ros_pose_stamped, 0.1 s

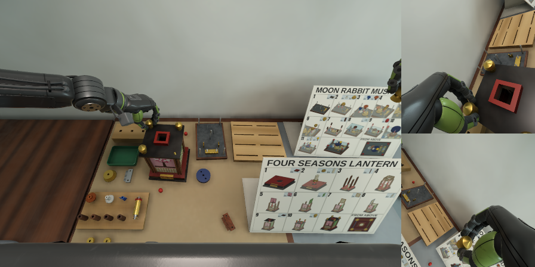R 352 -396 455, 0 0 -100, 92 40 0, 18, tips 15 28 125, 24 61 125, 6 61 126, -10 43 56, -22 42 51. L 461 174 216, 1 1 -100, -75 66 0, 17, tips 17 -30 124, 24 -61 125, 7 -63 125, -10 -41 57, -22 -41 52. Base. Head 0 55. Camera 94 -1 680, 57 0 -82, 0 -100 0
right_pose: {position: {x: 0.3524, y: -0.3957, z: 0.4549}, orientation: {x: 0.546, y: 0.837, z: 0.001, w: 0.000}}
right_gripper: {position: 0.0184}
right_thumb: {thumb_x: 0.0148, thumb_y: 0.0277, thumb_z: 0.1246}
right_index: {index_x: 0.0235, index_y: 0.0612, index_z: 0.1254}
right_middle: {middle_x: 0.0058, middle_y: 0.0611, middle_z: 0.1257}
right_ring: {ring_x: -0.0100, ring_y: 0.0430, ring_z: 0.0559}
right_little: {little_x: -0.0217, little_y: 0.0417, little_z: 0.0511}
left_pose: {position: {x: 0.4608, y: 0.1738, z: 0.2164}, orientation: {x: -0.412, y: 0.911, z: 0.002, w: 0.006}}
left_gripper: {position: 0.0174}
left_thumb: {thumb_x: 0.0166, thumb_y: -0.0295, thumb_z: 0.1243}
left_index: {index_x: 0.0240, index_y: -0.0605, index_z: 0.1251}
left_middle: {middle_x: 0.0066, middle_y: -0.0633, middle_z: 0.1250}
left_ring: {ring_x: -0.0099, ring_y: -0.0411, ring_z: 0.0574}
left_little: {little_x: -0.0219, little_y: -0.0413, little_z: 0.0518}
base: {forward: 0.0000, left: 0.0000, turn_left: 0.000}
head: {pan: 0.001, tilt: 0.960}

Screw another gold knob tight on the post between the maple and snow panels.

right_pose: {position: {x: 0.3523, y: -0.3960, z: 0.4550}, orientation: {x: 0.546, y: 0.837, z: 0.001, w: 0.000}}
right_gripper: {position: 0.0033}
right_thumb: {thumb_x: 0.0151, thumb_y: 0.0358, thumb_z: 0.1226}
right_index: {index_x: 0.0227, index_y: 0.0567, index_z: 0.1242}
right_middle: {middle_x: 0.0058, middle_y: 0.0578, middle_z: 0.1245}
right_ring: {ring_x: -0.0101, ring_y: 0.0433, ring_z: 0.0557}
right_little: {little_x: -0.0210, little_y: 0.0408, little_z: 0.0519}
left_pose: {position: {x: 0.4638, y: 0.1754, z: 0.2165}, orientation: {x: -0.327, y: 0.945, z: 0.000, w: 0.004}}
left_gripper: {position: 0.0027}
left_thumb: {thumb_x: 0.0141, thumb_y: -0.0399, thumb_z: 0.1214}
left_index: {index_x: 0.0234, index_y: -0.0574, index_z: 0.1241}
left_middle: {middle_x: 0.0064, middle_y: -0.0587, middle_z: 0.1236}
left_ring: {ring_x: -0.0099, ring_y: -0.0412, ring_z: 0.0573}
left_little: {little_x: -0.0215, little_y: -0.0413, little_z: 0.0517}
base: {forward: 0.0001, left: 0.0000, turn_left: 0.000}
head: {pan: -0.002, tilt: 0.958}
